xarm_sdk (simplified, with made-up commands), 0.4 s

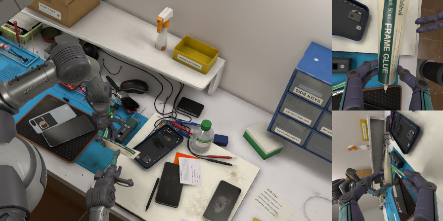R 347 103 122, 50 82 -28, -6 -28 -96, 48, tips 0 -30 96, 8 29 97, -8 29 97. L 339 194 101, 8 -40 -91, -75 -63 21, 23, tips 0 17 95, 8 -18 96, -8 -17 97. Camera 66 -696 1295, 31 60 -74, 94 -31 13
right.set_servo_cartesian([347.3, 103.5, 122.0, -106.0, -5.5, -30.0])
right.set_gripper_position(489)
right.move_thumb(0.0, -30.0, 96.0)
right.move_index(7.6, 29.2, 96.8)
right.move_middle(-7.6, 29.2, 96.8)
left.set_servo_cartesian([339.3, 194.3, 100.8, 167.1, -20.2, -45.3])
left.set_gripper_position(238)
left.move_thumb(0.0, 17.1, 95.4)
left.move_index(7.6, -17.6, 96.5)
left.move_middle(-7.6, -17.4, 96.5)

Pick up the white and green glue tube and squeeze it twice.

right.set_servo_cartesian([347.9, 104.3, 121.6, -106.1, -5.4, -30.0])
right.set_gripper_position(492)
right.move_thumb(0.0, -30.0, 95.7)
right.move_index(7.6, 29.0, 96.1)
right.move_middle(-7.6, 29.0, 96.1)
left.set_servo_cartesian([340.9, 186.9, 101.0, 166.8, -21.1, -45.3])
left.set_gripper_position(87)
left.move_thumb(0.0, -2.3, 86.5)
left.move_index(7.6, -1.0, 90.7)
left.move_middle(-7.6, -0.7, 90.7)
